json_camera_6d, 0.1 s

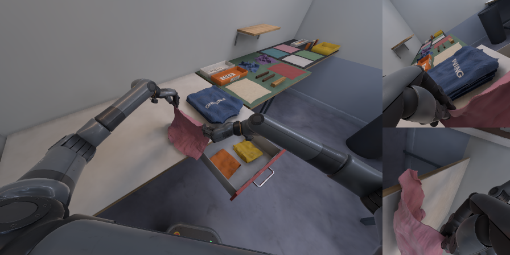R 77 11 642, -58 -31 75, -74 59 -33, 0, tips 11 45 122, 24 48 124, 6 54 128, -13 48 121. L -91 -128 759, 26 58 77, -74 63 -22, 0, tips 12 -49 122, 24 -50 125, 6 -58 127, -13 -48 121. Base. Head 9 49. Camera 1437, 0 -66 -75
{"right": {"position": [0.077, 0.011, 0.642], "rotation": [0.343, 0.748, 0.568, -0.738, 0.589, -0.330], "gripper": 0.000, "thumb": [0.011, 0.045, 0.122], "index": [0.024, 0.048, 0.124], "middle": [0.006, 0.054, 0.128], "ring": [-0.013, 0.048, 0.121]}, "left": {"position": [-0.091, -0.128, 0.759], "rotation": [0.615, 0.511, -0.600, -0.743, 0.630, -0.224], "gripper": 0.000, "thumb": [0.012, -0.049, 0.122], "index": [0.024, -0.050, 0.125], "middle": [0.006, -0.058, 0.127], "ring": [-0.013, -0.048, 0.121]}, "base": [0.000, 0.000, 0.000], "head": [0.150, 0.849]}

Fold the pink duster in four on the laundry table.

{"right": {"position": [0.077, 0.011, 0.640], "rotation": [0.345, 0.747, 0.568, -0.739, 0.590, -0.326], "gripper": 0.000, "thumb": [0.023, 0.080, 0.102], "index": [0.022, 0.027, 0.113], "middle": [0.006, 0.035, 0.118], "ring": [-0.013, 0.048, 0.121]}, "left": {"position": [-0.092, -0.128, 0.758], "rotation": [0.616, 0.514, -0.597, -0.743, 0.632, -0.222], "gripper": 0.000, "thumb": [0.023, -0.084, 0.102], "index": [0.022, -0.027, 0.113], "middle": [0.006, -0.039, 0.118], "ring": [-0.012, -0.049, 0.121]}, "base": [0.000, 0.000, 0.000], "head": [0.151, 0.849]}
